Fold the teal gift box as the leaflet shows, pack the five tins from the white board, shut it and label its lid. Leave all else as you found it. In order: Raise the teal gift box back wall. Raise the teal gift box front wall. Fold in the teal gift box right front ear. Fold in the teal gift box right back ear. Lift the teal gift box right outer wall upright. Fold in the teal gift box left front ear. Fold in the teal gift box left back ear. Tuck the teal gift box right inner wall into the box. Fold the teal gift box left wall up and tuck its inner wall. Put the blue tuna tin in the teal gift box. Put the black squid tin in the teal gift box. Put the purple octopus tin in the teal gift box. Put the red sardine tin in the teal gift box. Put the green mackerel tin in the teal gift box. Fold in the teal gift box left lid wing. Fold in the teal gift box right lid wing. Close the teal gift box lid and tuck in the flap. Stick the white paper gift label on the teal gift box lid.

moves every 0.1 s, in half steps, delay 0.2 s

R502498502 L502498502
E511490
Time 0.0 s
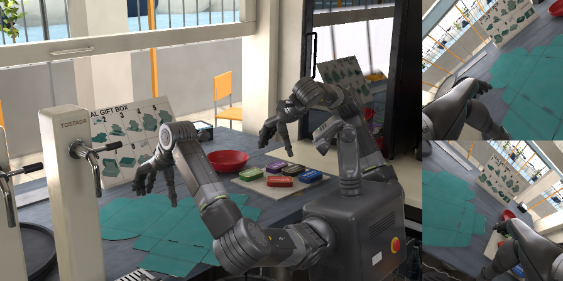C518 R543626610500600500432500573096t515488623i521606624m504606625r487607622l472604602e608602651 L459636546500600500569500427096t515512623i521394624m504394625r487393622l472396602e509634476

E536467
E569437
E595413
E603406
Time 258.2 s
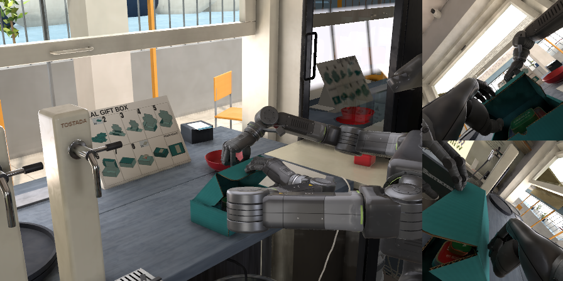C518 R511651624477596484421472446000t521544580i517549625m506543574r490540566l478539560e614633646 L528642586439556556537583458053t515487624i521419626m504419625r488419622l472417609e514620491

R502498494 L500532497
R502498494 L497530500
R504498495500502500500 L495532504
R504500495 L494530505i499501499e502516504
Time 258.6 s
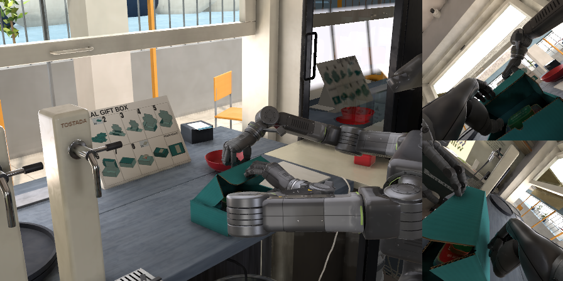C518 R511651623477596484421472445000t521544580i517549625m506543574r490540566l478539560e614633646 L528647586439556556537583458053t515487624i521419626m504419625r488419622l472417609e514624491

R505500494 L493530507m500501501e503512507
R505502494500502500500 L493530507e502514504
R505502494 L490528507502500501500e502512504
R506504495500502500500 L490526507503500502500i501499501e502514504
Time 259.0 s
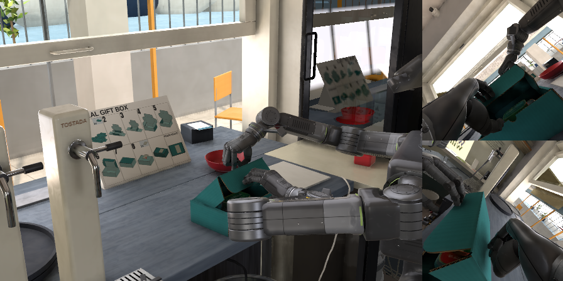C518 R512652623477596484420472446000t521544580i517549625m506543574r490540566l478539560e615634647 L527653588439556556537583458052t515487624i520420625m504420625r488419622l472417609e515627492

R506506495500502500500 L490522507
R505506494 L493520507m500499501
R505508494501502498500 L494518505502500501500m500499500
R506508492501504498500i499504501 L496518502
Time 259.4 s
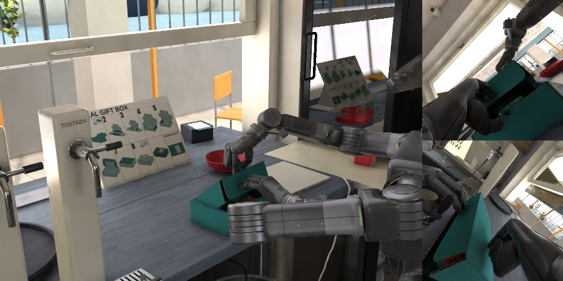C518 R513653622477596484420472448000t521544580i517549625m506543574r490540566l478539560e616634647 L525658589438554557536584459052t515487624i521420625m504420626r488419622l472417609e515630493

R507510493 L499518502502500504500
R507510493500502500500 L500516500502500504500
R506512492500502500500 L500516500505500504500i500498500
R505512494 L498516499505500504500i500497500
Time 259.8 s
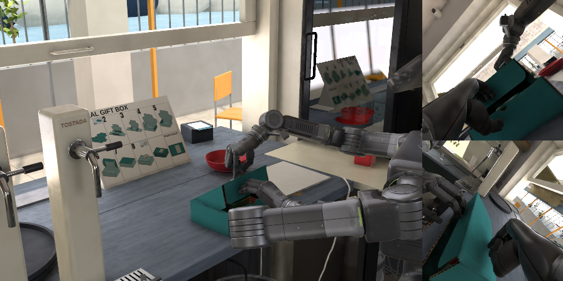C518 R514654622476596485418472449000t521544580i517550625m506543574r490540566l478539560e617635648 L524662590437552558534585460051t515487624i521422625m504420625r488419622l472417609e516633493

R503512492 L500516497
R503512492 L500514497i500496500e502504504
R503512492 L500512497i500496500m500498500
R505512494 L500510497i500496500
